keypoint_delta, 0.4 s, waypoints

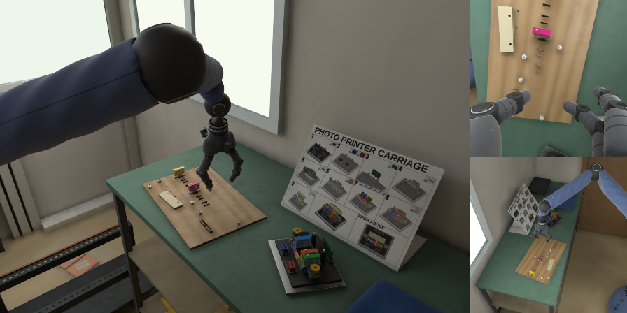R -54 610 990, 0 100 7, 79 -4 61, 84, tips 0 -43 177, 15 90 178, -15 38 177. Base. Camera 736, 0 47 88, 100 1 0

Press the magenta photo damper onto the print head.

R395531605517498480493502494t500500500i500500500m500500500 B500500500
